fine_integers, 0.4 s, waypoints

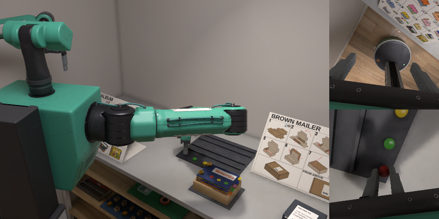R 531 -405 47, 1 0 -100, -100 -7 -1, 21. L 455 212 470, 0 0 -100, 0 -100 0, 110. Base. Camera -703 -574 893, 87 20 -44, 22 -98 0
53144,-40531,4736,-22964,21308,-79,2073,45452,21206,47017,31415,7,-47,11000,0,0,0

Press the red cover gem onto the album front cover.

41923,-47978,12396,-20661,23634,-30,41,45361,21159,47064,31412,8,-49,11000,0,1,0
